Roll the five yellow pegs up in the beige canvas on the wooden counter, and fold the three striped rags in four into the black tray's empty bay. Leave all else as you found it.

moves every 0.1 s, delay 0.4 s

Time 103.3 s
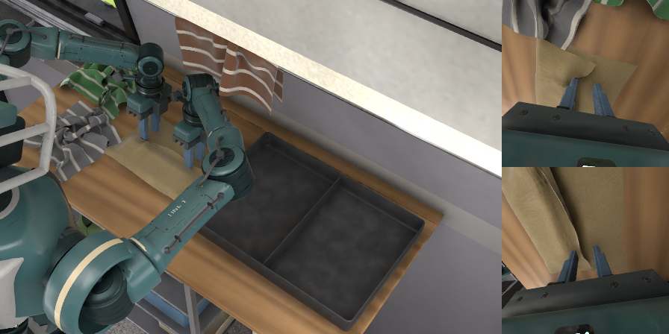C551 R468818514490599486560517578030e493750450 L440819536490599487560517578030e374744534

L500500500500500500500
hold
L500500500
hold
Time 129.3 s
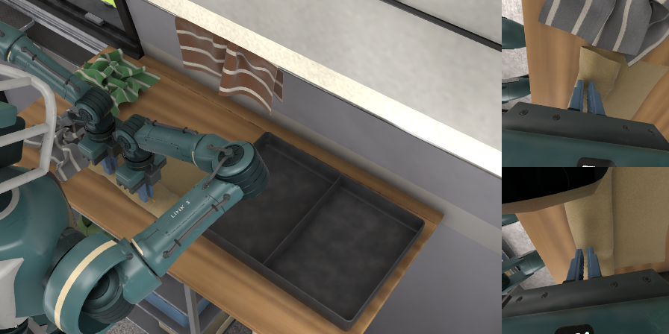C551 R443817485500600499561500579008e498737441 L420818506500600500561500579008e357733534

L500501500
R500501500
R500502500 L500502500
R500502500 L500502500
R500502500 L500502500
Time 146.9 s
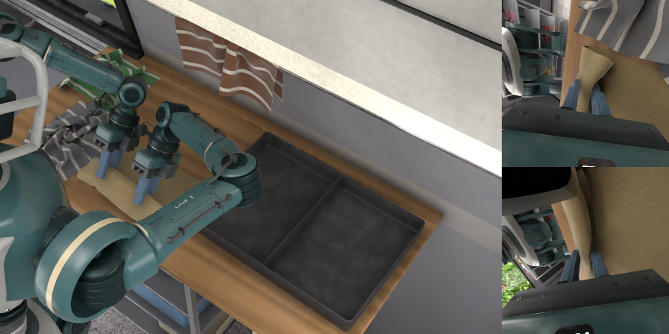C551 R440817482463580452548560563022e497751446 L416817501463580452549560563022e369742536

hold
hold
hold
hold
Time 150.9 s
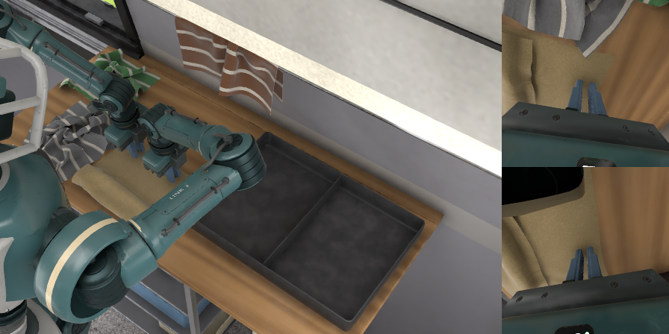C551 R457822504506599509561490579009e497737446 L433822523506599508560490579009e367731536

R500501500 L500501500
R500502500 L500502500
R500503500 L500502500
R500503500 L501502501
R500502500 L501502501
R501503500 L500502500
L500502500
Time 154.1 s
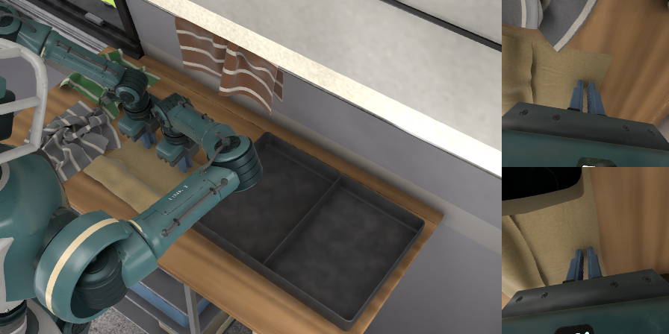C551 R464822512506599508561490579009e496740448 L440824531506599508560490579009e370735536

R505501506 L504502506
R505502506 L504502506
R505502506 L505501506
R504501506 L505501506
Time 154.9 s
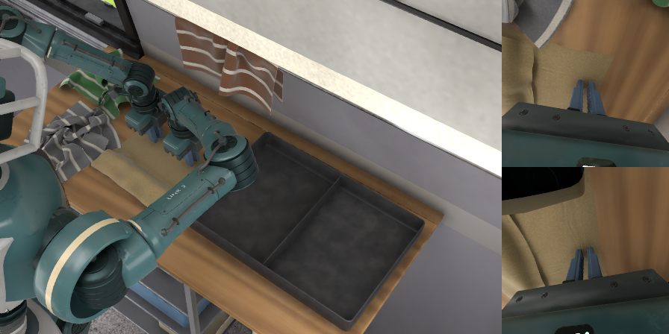C551 R468822517507599508561489579009e494742449 L444824536506599508560490579009e373737535

hold
hold
hold
R500495498500500500505 L500495498500500499505
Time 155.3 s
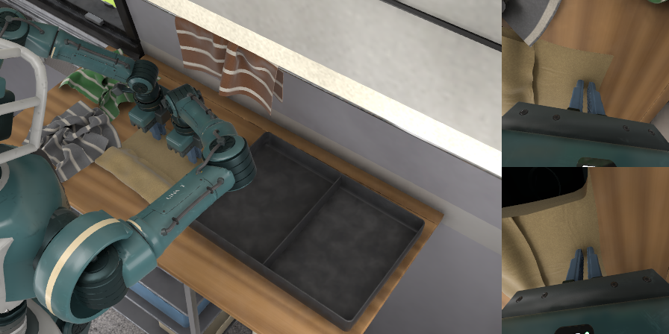C551 R469822519506599508561490579009e493743450 L445824538506599508560490579009e374738535

R498489495500500500512 L499488495500500499512
R496485493 L497483492
R494486490500500500513 L494483490500500500513
R492487488499500501500 L492486488499500501500
R489488486498500502517 L490489486498500502517
R486489483498500502500e504489495 L487490483498500502500e491490501
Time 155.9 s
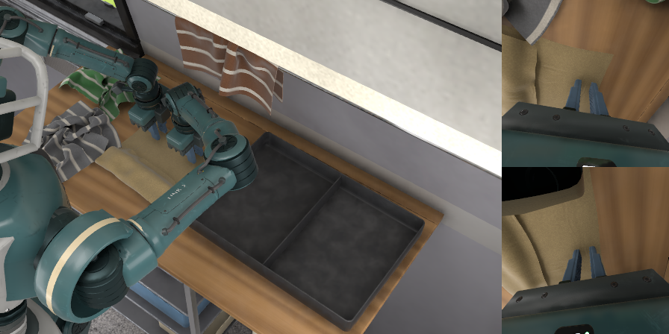C551 R469820519506599508560490579021e494741449 L445822538507599508560490579020e373736535

R485491481498500502517 L485491480498500502517e490490501
R484494479497500502500 L484494479497500502500e490492501
R484496479497500502513 L484497479497500502513e491495501
R485498481498500502500 L485499480498500502500e492496501
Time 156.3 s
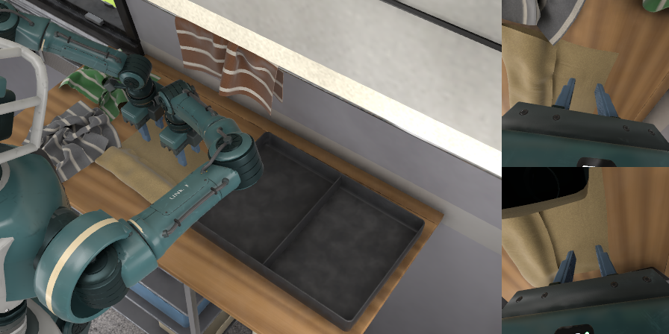C551 R465814514505600507560491579042e496737447 L442815532506600507561491579042e370732535

R486500482498500501508 L486500481498500502508e493497501
R487502483498500501500 L487502483e494499501
R487503483498500501506 L487504484499500501506e494499501
R488504485499500501500 L489504485498500501500e498500500
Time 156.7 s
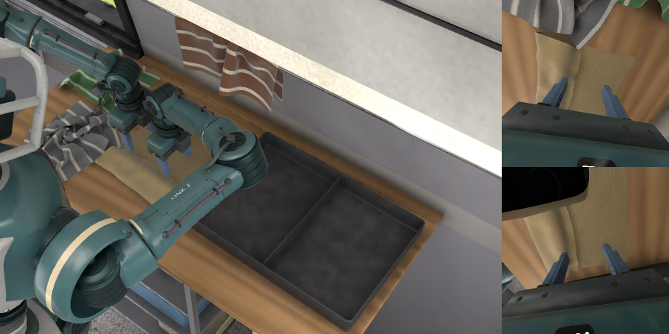C551 R459811505503600504561496579068e498734444 L435812523503600503561495579068e366729536

R490504487499500501500 L491504487
R495503492 L494503492
hold
hold
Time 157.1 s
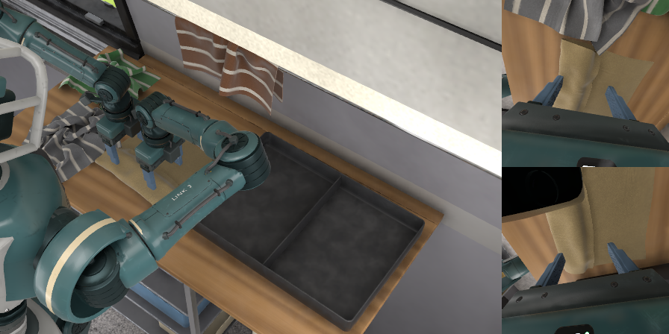C551 R453812497501600501561499579082e499733443 L429813516501600502561498579082e363728536

hold
R499503500 L500503500
R499507500 L500506500
R499510499 L500510500
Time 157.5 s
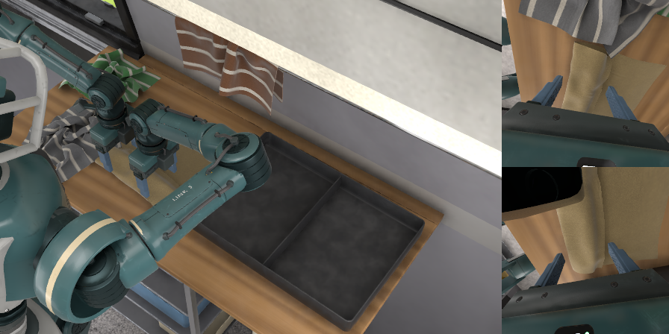C551 R450813493500600500561500579082e499733443 L426814512501600500561499579082e362728536

R500512499 L500512499
R500513499 L499513499
R499513499 L499513500
R499510499 L500511500
R500507500 L500508500
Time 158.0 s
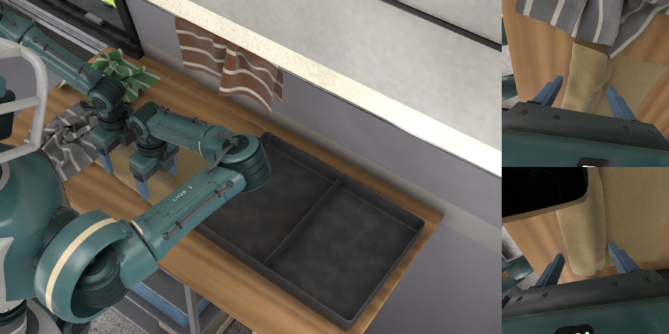C551 R450816493500600500561500579082e499735443 L426816512501600500561499579082e363729536

R500504500
hold
hold
hold
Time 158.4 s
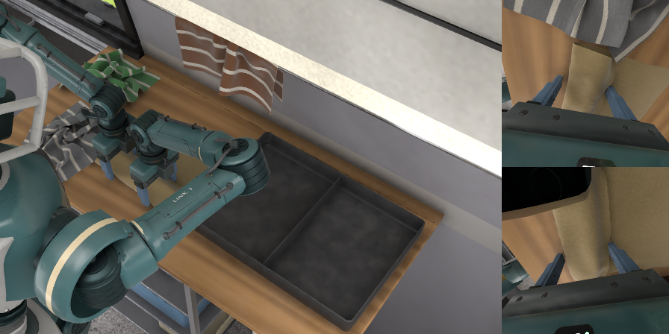C551 R450821493500600500561500579082e499738444 L426821512500600500561500579082e364733537

R499500499500500500495 L499500499500500500495
R498500498500500500489 L498500498500500500489
R498500498 L498500497
R498500498500500500493 L498500497500500500493
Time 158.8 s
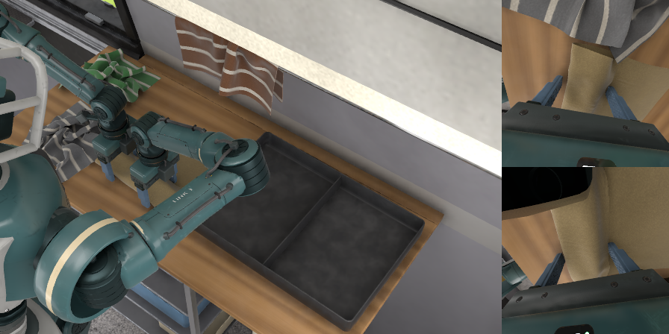C551 R450822493500600500561500579082e499739444 L426823512501600500561500579082e364733537

R498500498 L498500497
R498500497500500500495 L498500498500500500495
R498500497 L498500498
R499500498500500500494 L498500497500500500492
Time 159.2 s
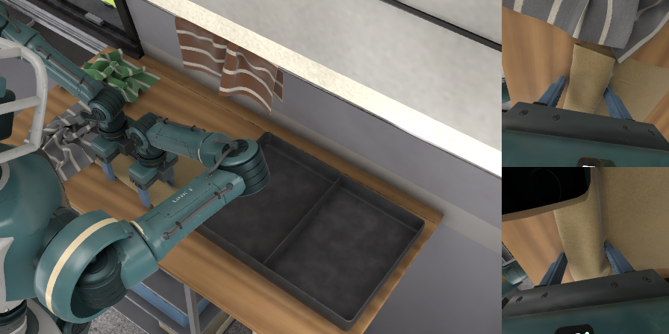C551 R449822492500600500561500579071e499739444 L426823511501600500561500579071e364733537

R499500498 L498500497
R498500497500500500490 L499500498500500500490
R498501497500500500494 L498501498
R498500498500500500497 L498501497500500500497
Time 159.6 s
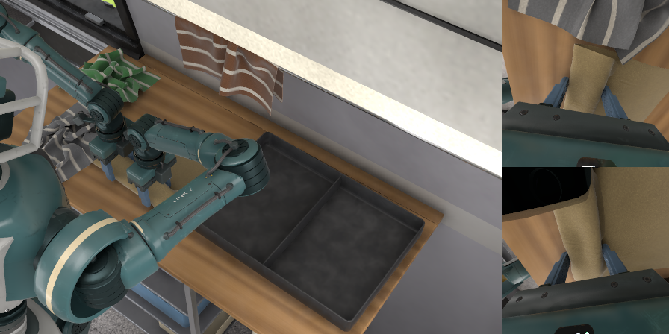C551 R448822491500600500561500579059e499739444 L425823510501600500561500579060e363733537

R498500498 L498500497
R498500497500500501493e500497500 L498500497500500500492
R498500497 L498500498
R498500498500500500500 L498500498
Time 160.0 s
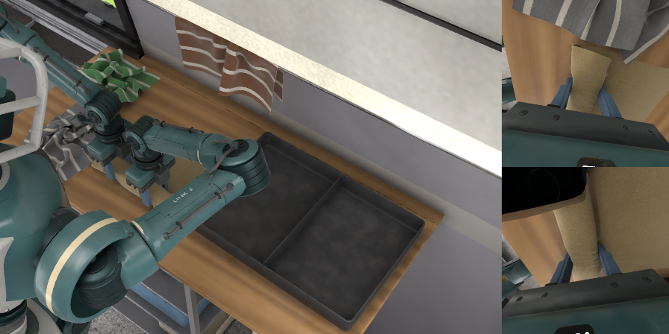C551 R447822490500600500561500579046e499738444 L424823509501600500561499579043e363733537

hold
hold
hold
R500501499500500500497 L500501499500500500497
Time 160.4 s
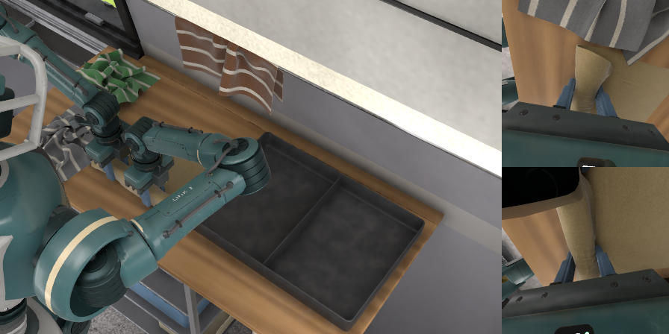C551 R447822489499600500561500579036e499738444 L423823507501600500561499579036e363732537

R499501498 L499502498
R499501498500500500497 L499501498500500501497
hold
R500501500500500500497 L500501500500500500497
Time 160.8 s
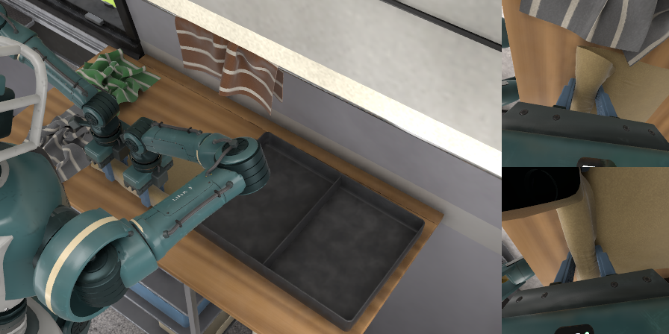C551 R446822489500600500561500579036e499738444 L423823507501600500561499579036e363732537

hold
hold
hold
hold
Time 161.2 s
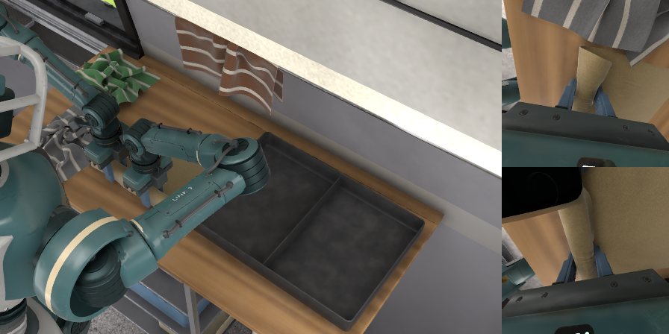C551 R446822488500600500561500579030e499738444 L422823507500600500561500579032e364733537

R501500500496499502500 L501500500496499502500
R502499499493499505500 L502499500493499505500
R502499499492500507497 L502498500492500506500
R502498499491500507500 L502498499491500507500
R502497499490500507500 L502498500490500507500
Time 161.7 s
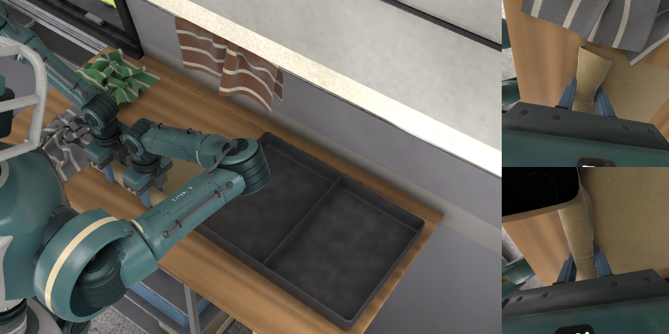C551 R446822488500600500561500579030e499738444 L422823507500600500561500579032e363733537

R502498500490500507500 L502497500490500508500
R502498500489500508500 L502497500490499508500
R501497500489500509500 L501497501489499509500
R500497500489500509500 L500497501489500509500e512506497
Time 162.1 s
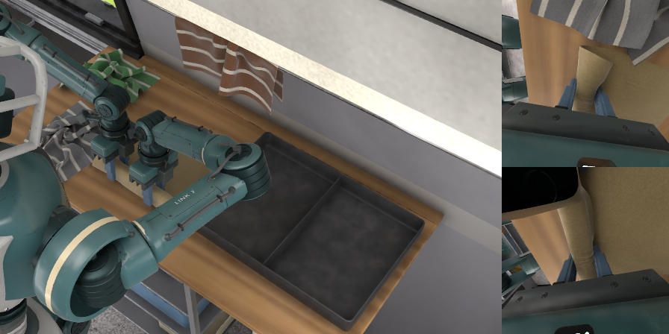C551 R447821488489599487560517578029e500741443 L423822506490599486560517578032e365735537

R500497500488500508500e493509507 L501497500489500508497
R501497501488500508497 L501497500488500508500
R501497502489500508500 L501497501488500509497
R500498500489500509497 L500498501489500509500
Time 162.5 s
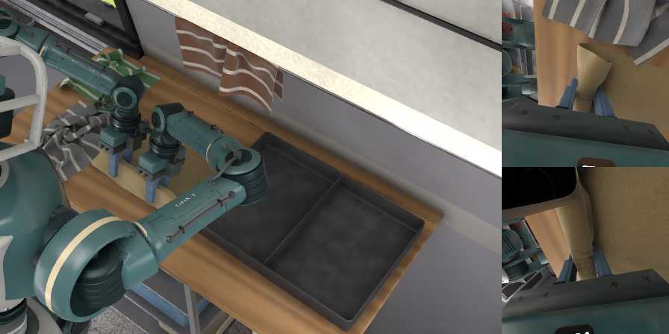C551 R448820488477593471556537574028e499745444 L424821507478593471556537574029e368739536

R501498500489500509500 L501498501489500509497
R501498500489500508500 L501498500489500508500
R500498501490500507500 L500498501490500507500
R500499501494500504500
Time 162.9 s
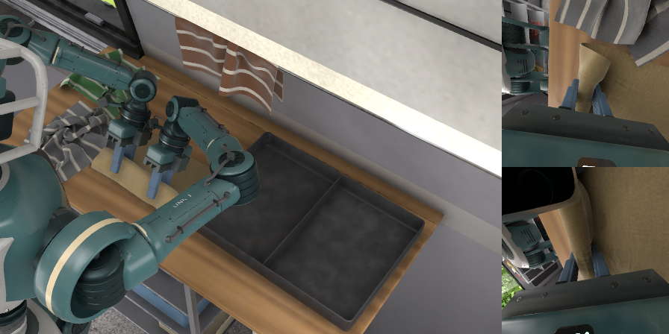C551 R448819488465583455550556566023e496750447 L424820507466583455550556565025e374743535

L500500500499500502500
hold
L500500500500500500500
hold
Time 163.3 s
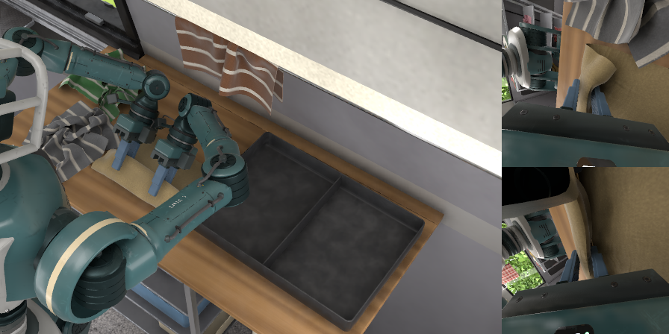C551 R448818489456570444542571556022e491756450 L424819507457570443543571556022e379749533

R500500500 L500500500
hold
R500501500501500499500 L500501500502500499500
R501502501503500498500 L500502501503500498500
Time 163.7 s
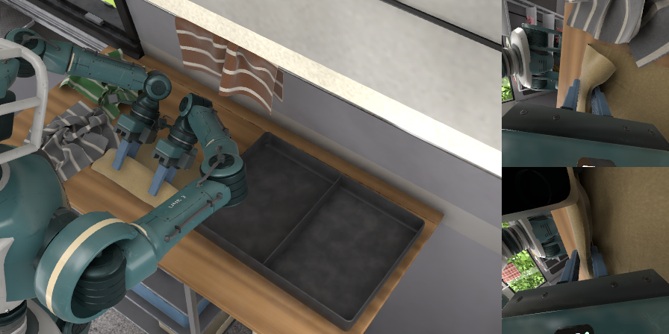C551 R448818489456570443542572555022e490757451 L424818507457570443543572555022e380749532

R501502501504500497500 L500502501503500498500
R501502501504500497503 L501501501504500498503
R501502501504500497500 L501501502504500497500
R501502502504500497500 L501501502504500497500
R501501502504500497500 L501501502504500497500
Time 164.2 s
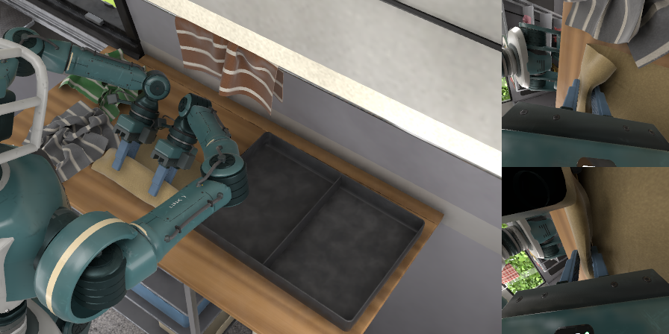C551 R448818489457572445543570557022e491756450 L424819507458572445544570557022e379749533

R502501502504500497503 L502501501504500497503
R502501502504500497500 L502501502504500497500
R502501502504500496500 L502501502504500497500
R501501502504500496500 L501500502504500497500
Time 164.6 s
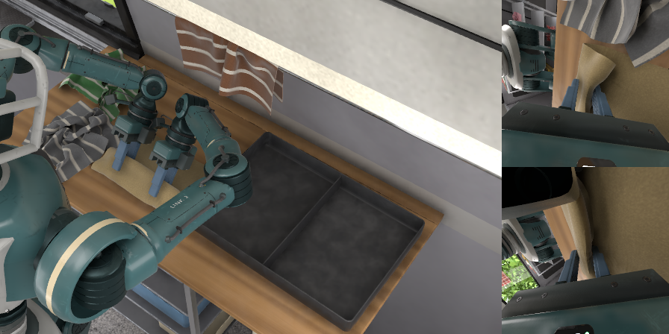C551 R449819489461577449547564561025e492755449 L425819508461577449546564561025e378747533

R502501503504500497504 L501500503504500496504
R502500503505500497500 L502501503505500496500
R502501503505500497500 L503501503505500497500
R503501503504500497500 L503500503504500497500
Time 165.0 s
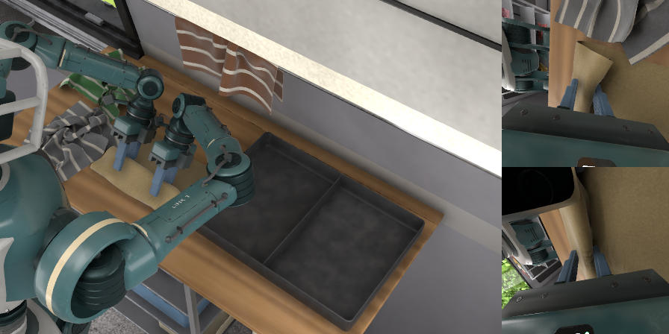C551 R449819490465582454550558565028e494753448 L426820509464581454549558565028e376746534

R503501503504500496507 L502500504504500496507
R502501504505500496500 L502500503505500496500e497493501
R503502504505500496506 L503501504505500497505
R503501504504500497500 L503501504504500497500
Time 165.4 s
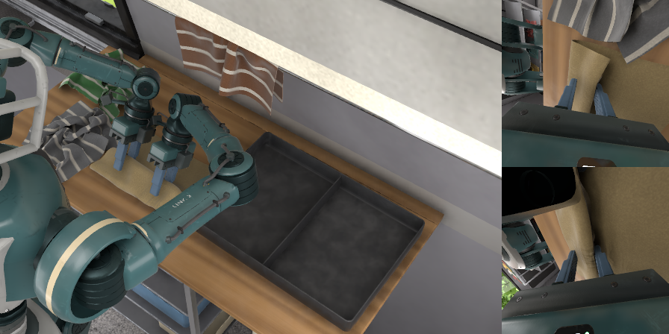C551 R450819491468586459552552568032e495751447 L426820510469586459552552568032e374744535

R504502504504500497505 L503501504504500497505
R504502504505500497500 L503500505504500497500
R504502505504500496505e501494499 L504500505505500497504
R504501505504500496500e499493502 L504500505505500496500
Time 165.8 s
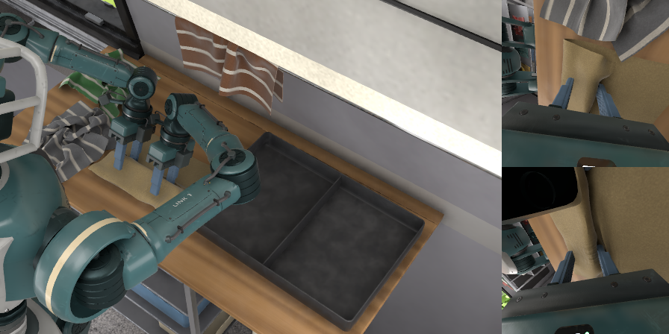C551 R451819493474590466555543572044e496748447 L427820511474590466555543572044e373741535

R504501506504500497505e500495500 L504500505504500496505
R505501506504500497500e501497499 L505500505504500497500
R505501506504500497505e501497499 L505501506504500497505
R506500508504500497500e500496500 L506500508504500497500e502494499
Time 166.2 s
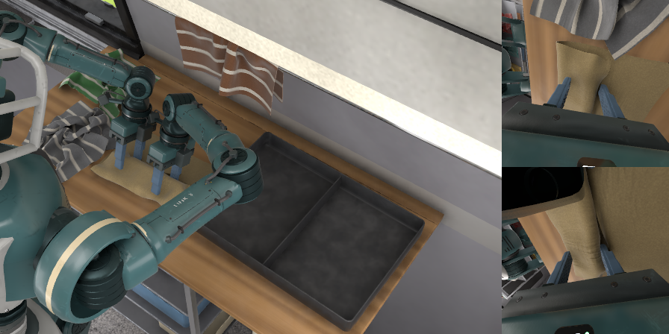C551 R453819495479594472557535574053e497747446 L429820513478593472557536574053e372740535

R507500509504500497504 L507499510504500497504e503494499
R508500511504500497500 L508500511504500497500
R510500512503500497505 L509500512503500497505
R510499513503500497500 L510500513503500498500
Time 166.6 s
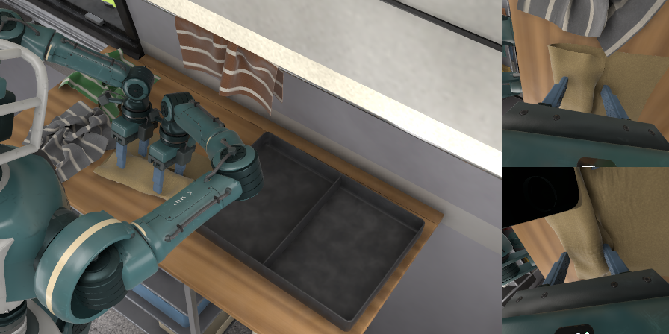C551 R455820497483596478558528576063e497745446 L431821515483596478558528576063e371739536

R509499512503500498500 L509500512503500498500
R505500507502500499500 L505500507
R501500502
hold
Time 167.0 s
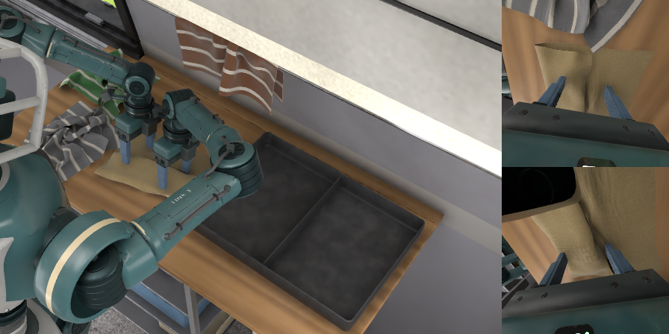C551 R458820502487598483560521578072e496744447 L434820520488598483559521578072e372737535

hold
R502497503502500499492 L501496503502500499492
R504494507504500497483 L503493506504500497483
R505492509505500496500 L504492508505500496500
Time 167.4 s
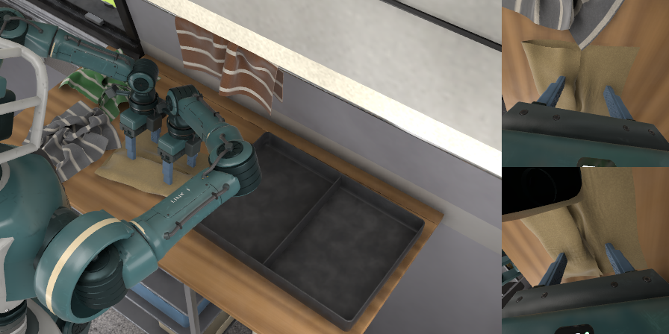C551 R461820505489598486560518578072e496744447 L437820524489598486560518578072e373738535

R505492509505500496481 L504493509505500496482
R506494510505500496500 L504494508505500496500
R507496511505500496490 L504496508505500496490
R507499512506500496500 L503499508506500496500e497494500
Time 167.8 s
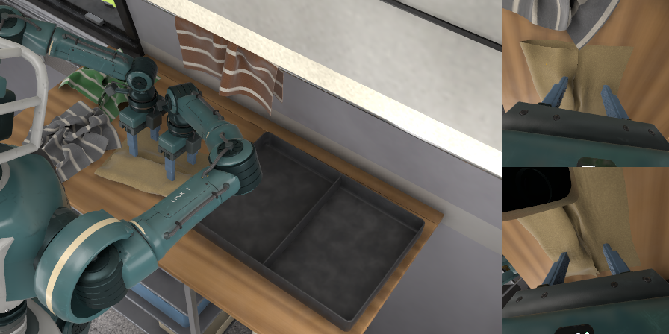C551 R462818507492599490560513579059e496742447 L438818525492599490560513579058e373736535

R507500512506500496491 L503501508506500496491e497494500
R508501512506500495500 L503501508506500495500e497494500
R508502513506500495492 L502502508506500495492e498496500
R506504511506500496500e497497502 L502503507506500496500e496499501
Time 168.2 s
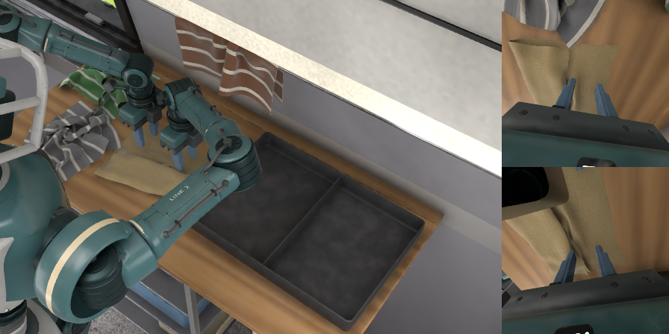C551 R465815512498600498561503579037e496740448 L439816529498600497561503579037e371734535

R506504510506500496493 L502504506506500496493e497501501
R505504507505500496500 L502505503505500496500e499499500
R503506505505500496496 L502506503505500496496e500500500
R502510503504500497500 L502509501504500497500
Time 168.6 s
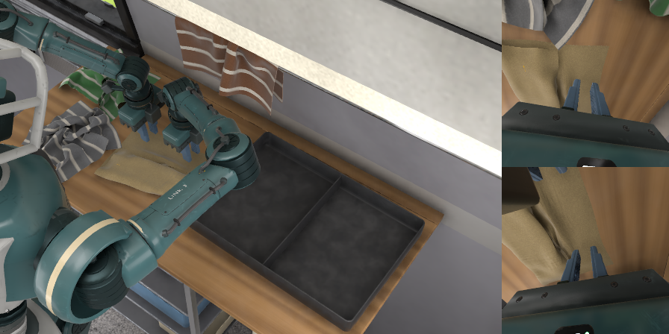C551 R468816517505600507561492579020e495739448 L441817532505600507561492579020e370732535

R501513502503500498500 L500513500503500498500
R501509501502500499500 L500509500
R500503500 L500503500
hold
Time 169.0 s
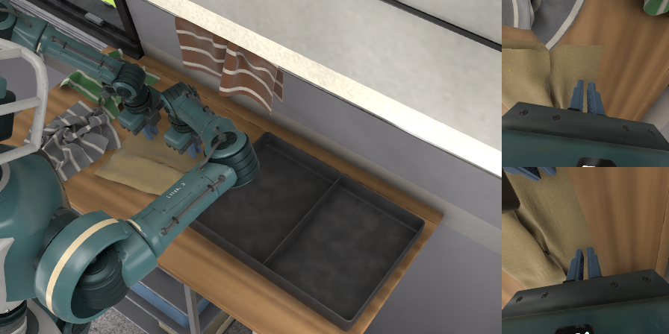C551 R470819520511598514560482578008e494739449 L442819534511598515560482578008e369732535

hold
hold
R500501500 L500501500
hold
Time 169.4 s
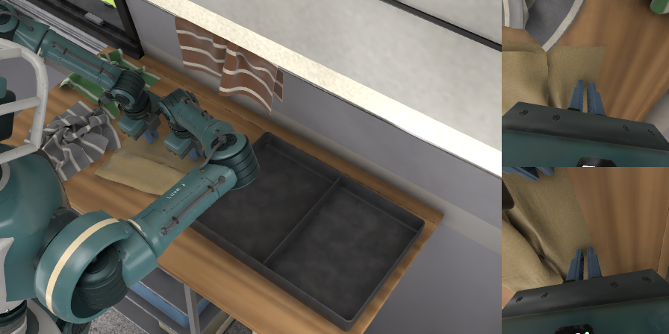C551 R470822520513598517560479577008e494740449 L441823534512598517560479578008e369733536

R501502500 L501502501
R501503500 L501503501
hold
L500502500
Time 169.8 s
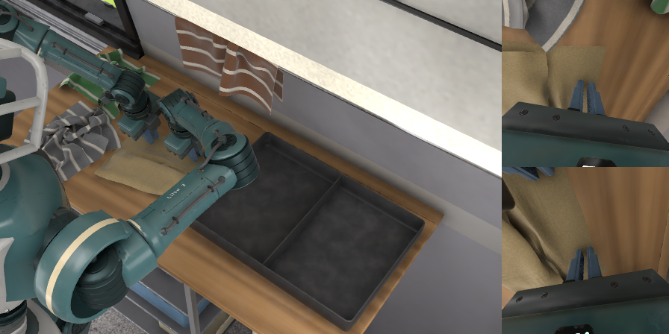C551 R470822520512598517560479578008e494740449 L441823534512598516560480578008e369734536

L500503500
hold
hold
R501503501 L501503501
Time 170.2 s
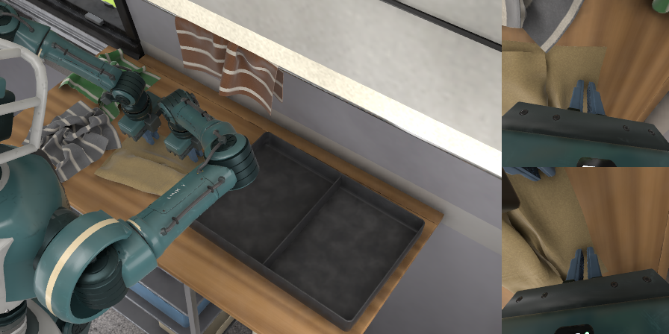C551 R470822520512598517560479578008e494741449 L442823534512598517560479578008e370734536

R502503501 L503502503
R504502501 L505502504
R505502502 L506502505
R504502502 L506501505
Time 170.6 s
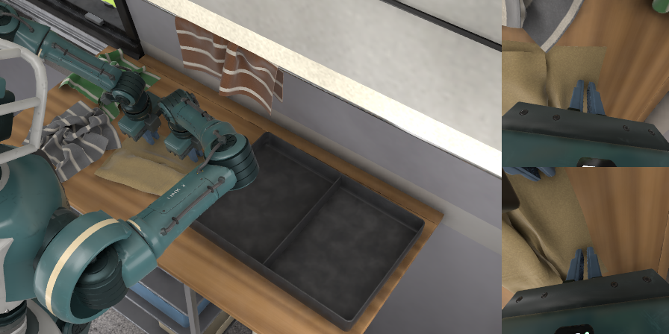C551 R470822520512598517560479578008e494741449 L442823534512598517560479578008e370734536

R504502501 L505501505
R504502501 L505501504
R504502501 L505501504
R504502501 L506501504
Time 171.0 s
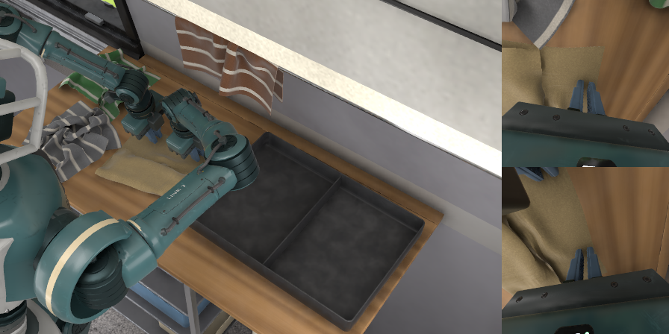C551 R471822521512598517560479578008e494741449 L443823535512598516560480578008e371735535

R504502501 L506501504
R504502501 L505501505
R505503501 L505501505
R505502501 L505501505
